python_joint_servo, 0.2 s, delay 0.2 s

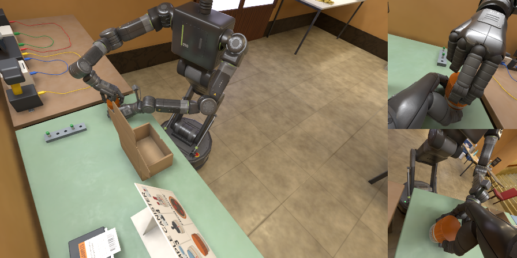R joints 65 34 -63 65 102 -98 -102, 479 -204 884, 2 2 -100, -64 77 1, 57, tips 14 12 124, 23 83 125, 7 84 126, -10 43 56, -22 42 51. L joints 36 2 -58 73 38 -29 57, 479 -200 822, -14 -80 -59, -98 17 0, 52, tips 15 -14 124, 24 -80 125, 7 -81 125, -10 -42 56, -22 -41 51. Torso joints 320. Base. Camera 964 510 1648, -60 -27 -76, -55 83 14
right.servo_j([1.133, 0.598, -1.097, 1.140, 1.787, -1.711, -1.777])
right.gripper.move(0.057)
right.move_thumb(0.014, 0.012, 0.124)
right.move_index(0.023, 0.083, 0.125)
right.move_middle(0.007, 0.084, 0.126)
right.move_ring(-0.010, 0.043, 0.056)
right.move_little(-0.022, 0.042, 0.051)
left.servo_j([0.628, 0.037, -1.007, 1.266, 0.659, -0.513, 1.002])
left.gripper.move(0.052)
left.move_thumb(0.015, -0.014, 0.124)
left.move_index(0.024, -0.080, 0.125)
left.move_middle(0.007, -0.081, 0.125)
left.move_ring(-0.010, -0.042, 0.056)
left.move_little(-0.022, -0.041, 0.051)
torso.move(0.320)
base.move(0.000, 0.000, 0.000)

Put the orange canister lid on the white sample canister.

right.servo_j([1.127, 0.600, -1.096, 1.145, 1.786, -1.707, -1.778])
right.gripper.move(0.042)
right.move_thumb(0.016, 0.033, 0.121)
right.move_index(0.023, 0.072, 0.125)
right.move_middle(0.006, 0.073, 0.124)
right.move_little(-0.021, 0.041, 0.051)
left.gripper.move(0.037)
left.move_thumb(0.016, -0.034, 0.121)
left.move_index(0.023, -0.070, 0.124)
left.move_middle(0.006, -0.070, 0.123)
left.move_ring(-0.011, -0.042, 0.056)
